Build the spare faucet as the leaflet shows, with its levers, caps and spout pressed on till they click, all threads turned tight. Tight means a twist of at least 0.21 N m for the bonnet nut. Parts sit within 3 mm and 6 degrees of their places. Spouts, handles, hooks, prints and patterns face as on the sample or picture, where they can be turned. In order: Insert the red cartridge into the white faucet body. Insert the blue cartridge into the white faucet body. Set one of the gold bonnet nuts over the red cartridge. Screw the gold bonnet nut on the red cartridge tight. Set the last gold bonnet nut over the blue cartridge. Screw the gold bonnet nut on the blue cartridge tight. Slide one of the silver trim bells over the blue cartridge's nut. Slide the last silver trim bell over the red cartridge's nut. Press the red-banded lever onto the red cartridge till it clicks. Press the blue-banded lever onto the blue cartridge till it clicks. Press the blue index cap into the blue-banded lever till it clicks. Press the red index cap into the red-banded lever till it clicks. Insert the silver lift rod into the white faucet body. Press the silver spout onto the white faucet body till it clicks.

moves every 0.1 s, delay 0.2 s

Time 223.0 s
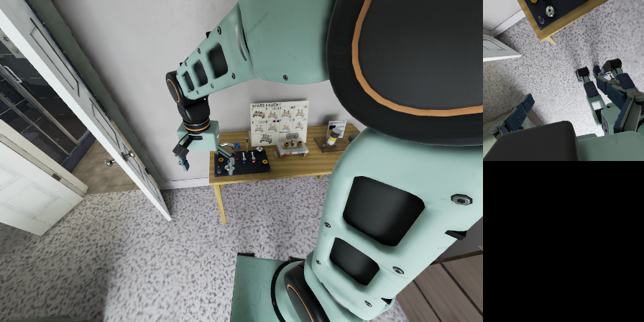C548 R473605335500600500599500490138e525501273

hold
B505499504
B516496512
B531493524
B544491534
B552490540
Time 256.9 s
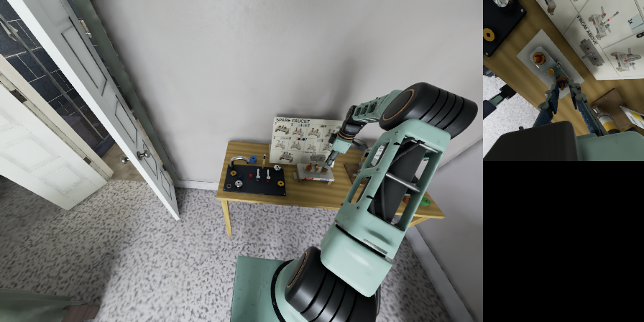C548 R613655385501600501551499586025e583540315

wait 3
R500501500
hold
R500501500
hold
R499500500
R499494500
R497486499500498500500
R488476497500495500500
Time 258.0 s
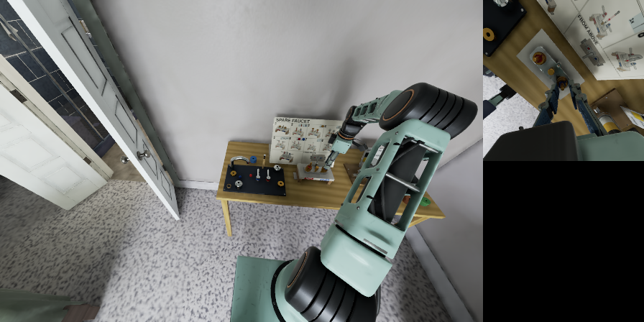C548 R613655385501600501551499586025e583540315

R478472494500491500527
R466479491500487499500
R456490489499483500500
R451500489499481500500
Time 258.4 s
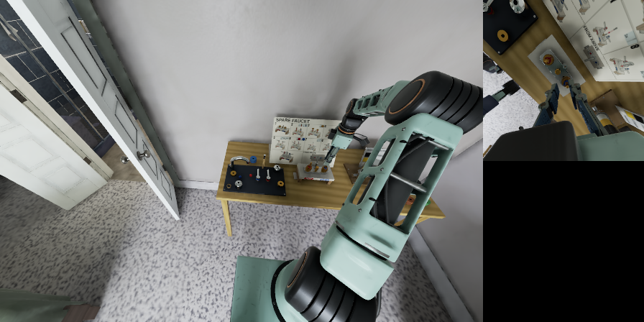C548 R607646384501600501544499590025e579533311

R451506489500481500500
R452509488500482500500
R451511489500482500500
R452515489500482500500
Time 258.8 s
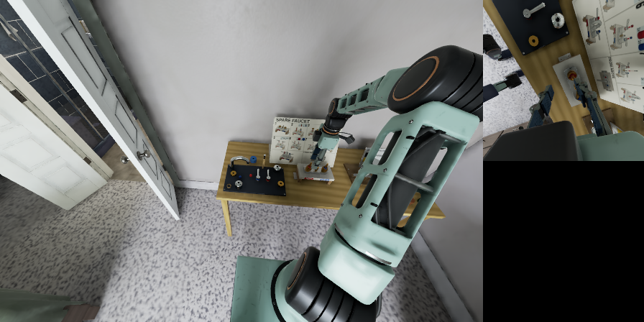C548 R584645379501600501515498599052e570523307

R453520489499481501500
R458529490499483501500
R465536492500487500500
R476537495500491500500
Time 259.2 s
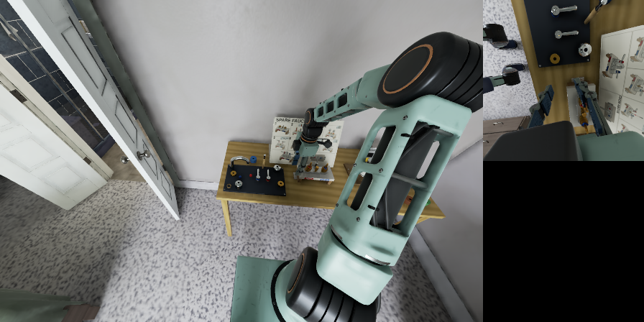C548 R566651375501600501490499600052e566522308

R487533497500495500500
R495526499
R498516500
R500507500
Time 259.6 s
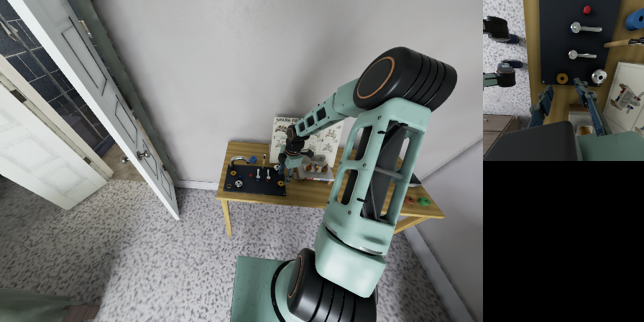C548 R555666372501600501475499597052e563528316

hold
hold
hold
hold
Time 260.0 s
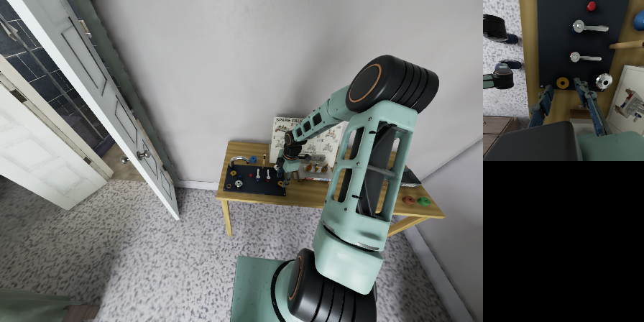C548 R554671372501600501475499597052e562531319

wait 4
R500499501
hold
hold
hold
R500503498500499501500
R499507497499499501500
R500511498
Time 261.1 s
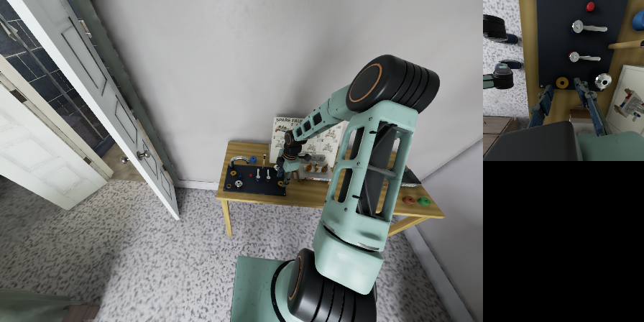C548 R554670372501600501475499597052e563531319

R500513500
R500511500
R500507500
hold
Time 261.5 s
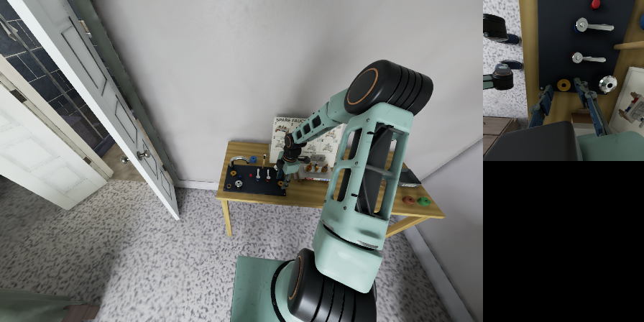C548 R554675371500600500474500597052e563534321

R500501500
R499500500500500500468
hold
R500500500
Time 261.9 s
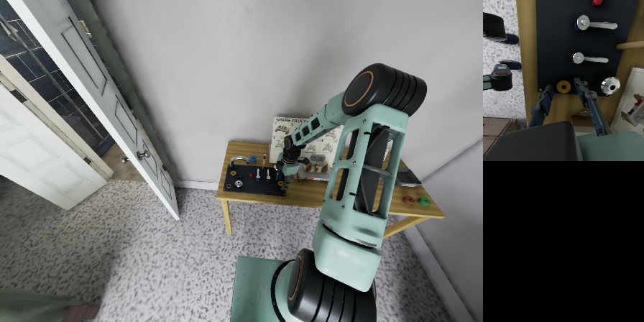C548 R554677371500600500474500597052e563535322

hold
hold
hold
hold
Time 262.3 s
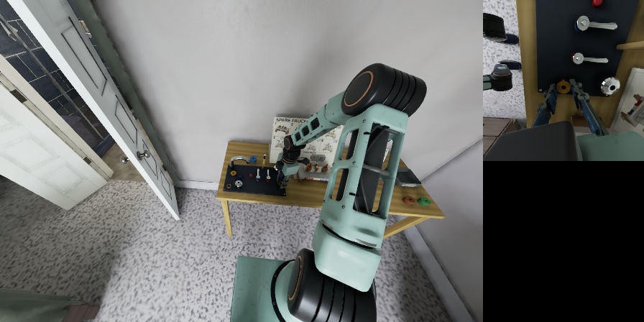C548 R554677371500600500474500597031e563535322

hold
R501493501
R504485502500498500500
R514476505500493500500
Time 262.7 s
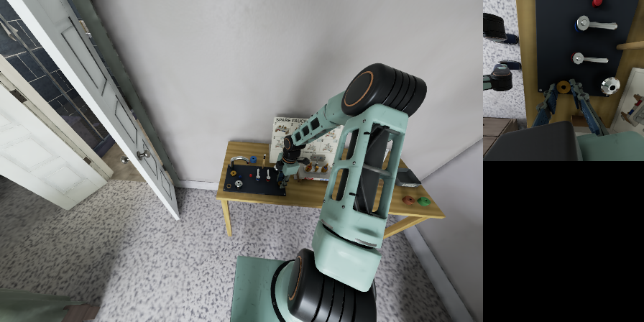C548 R554676371500600500474500597031e563535322

R524469510500487500500
R531467513500484500500
R534469514500482500500
R535472514500481500500
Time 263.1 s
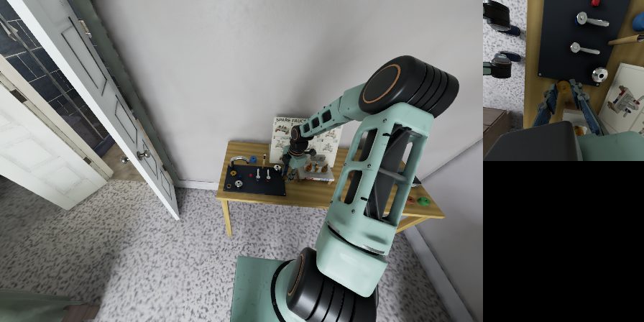C548 R561665375500600500461500592031e567531316

R536474515500481500500
R534476515501482500500
R534478514501482500500
R532482513500483500500
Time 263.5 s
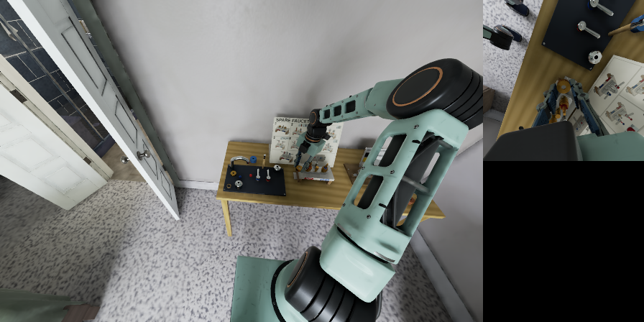C548 R579651382500600500434500576031e579531309

R528487511500485500500
R519495508501489499500
R511502505501494499500
R504504502
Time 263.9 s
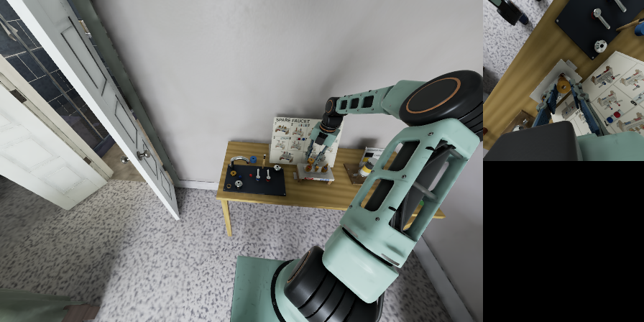C548 R590646386500600500420500560031e584534308

hold
hold
hold
hold
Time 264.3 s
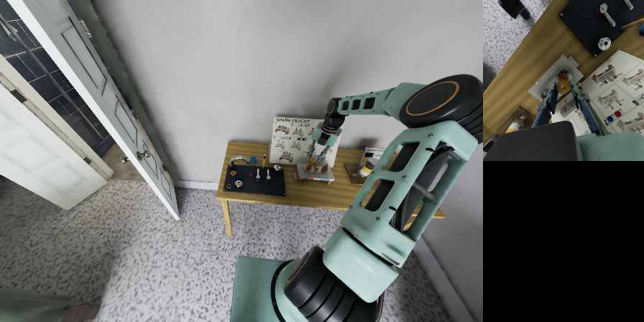C548 R592647387500600501418500558031e585536309

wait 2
R499502501
R499506501
R500509501
R500510500
R500511500
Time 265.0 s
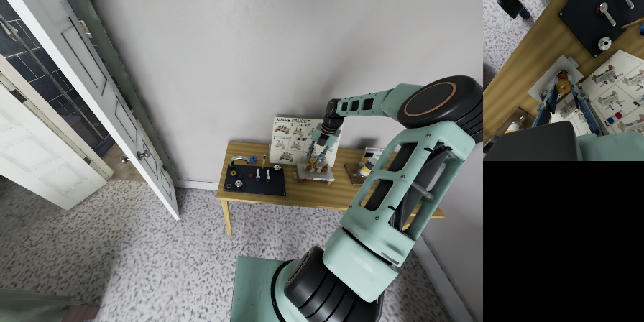C548 R592649387500600501418500558031e585536310

R500513500
R500513500
R500511500
R500509500
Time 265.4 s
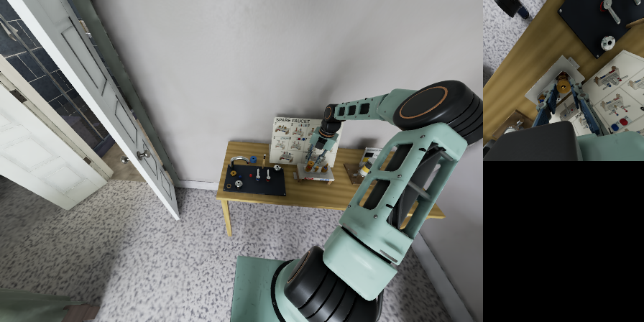C548 R592654387500600501418500558031e586539311

R500506500
R500503500
hold
hold
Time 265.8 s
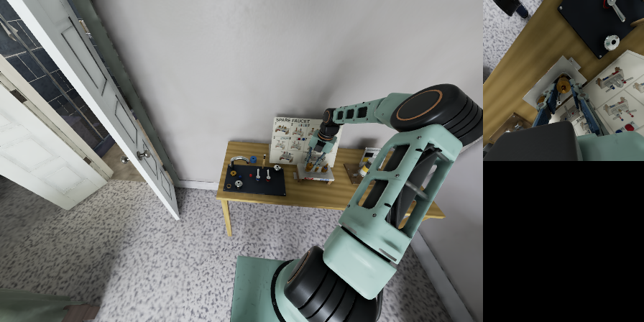C548 R592657387500600501418500558031e586540312

R500501501499513500500
R500501501499529500500
R500501501500541500500
R500501501500550500500
R500501501499553500500
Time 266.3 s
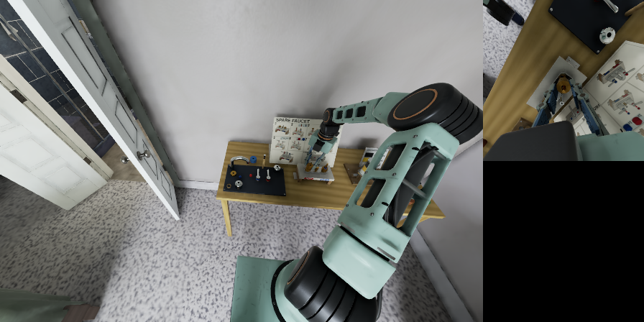C548 R592657387500600500432500573031e585540313

R500501501499554500500
R500501500499554500500
R500501500499554500500
R500501500499554500500
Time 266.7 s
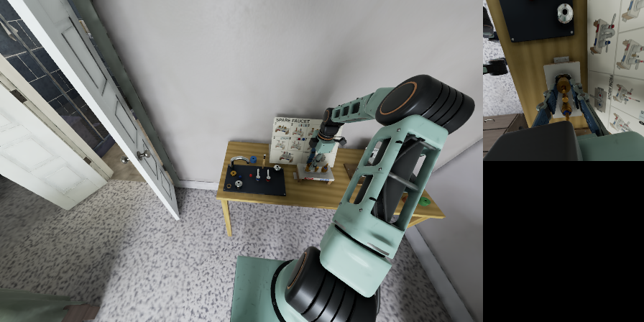C548 R592657387500600501504499600031e578537316

R500502500499554501500
R500502500499554501500
R500502500499553501500
R499502500499553501500
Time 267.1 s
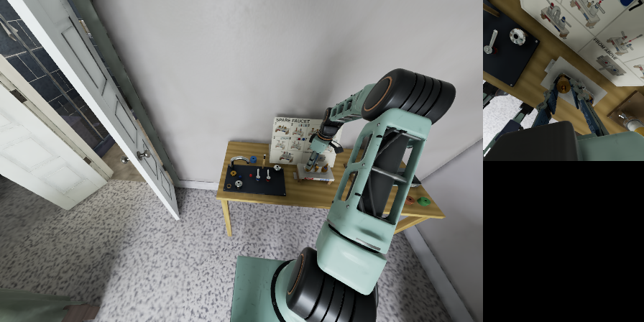C548 R592657387501600501576499565031e571535319

R499502500499554501500
R499502500499554502500
R499502500500553502500
R499502500500553502500
